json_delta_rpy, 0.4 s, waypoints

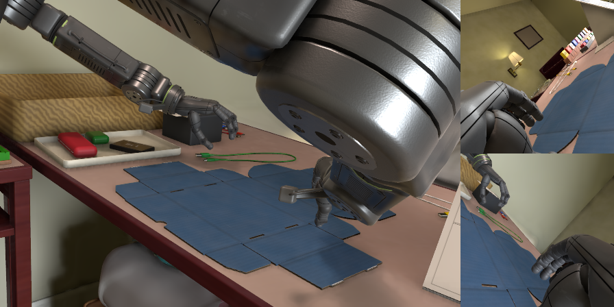R 534 -179 871, 34 42 -84, 56 63 54, 44, tips 13 12 105, 18 69 106, 3 69 105, -10 69 102, -23 71 92. L 614 176 871, 38 -39 -84, -60 59 -54, 39, tips 13 -16 104, 18 -67 105, 3 -69 105, -10 -70 102, -23 -71 92. Base. Camera -1 -614 1124, 61 74 -27, 79 -61 10

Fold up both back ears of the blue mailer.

{"right": {"position": {"x": 74.6, "y": -7.1, "z": 2.0}, "rotation": {"roll": 5.9, "pitch": -6.0, "yaw": 9.7}, "grip": 0.57, "thumb": {"thumb_x": 0.0, "thumb_y": -2.9, "thumb_z": 0.0}, "index": {"index_x": 0.0, "index_y": 0.5, "index_z": 0.0}, "middle": {"middle_x": 0.0, "middle_y": -0.7, "middle_z": 0.0}, "ring": {"ring_x": 0.0, "ring_y": -0.2, "ring_z": 0.0}}, "left": {"position": {"x": -2.6, "y": 7.2, "z": -14.4}, "rotation": {"roll": -6.2, "pitch": -6.8, "yaw": -10.2}, "grip": 0.57, "thumb": {"thumb_x": 0.0, "thumb_y": 6.0, "thumb_z": 0.0}, "index": {"index_x": 0.0, "index_y": -2.0, "index_z": 0.0}, "middle": {"middle_x": 0.0, "middle_y": 0.0, "middle_z": 1.0}, "ring": {"ring_x": 0.0, "ring_y": 0.2, "ring_z": 0.0}, "little": {"little_x": 0.0, "little_y": -0.1, "little_z": -0.1}}}
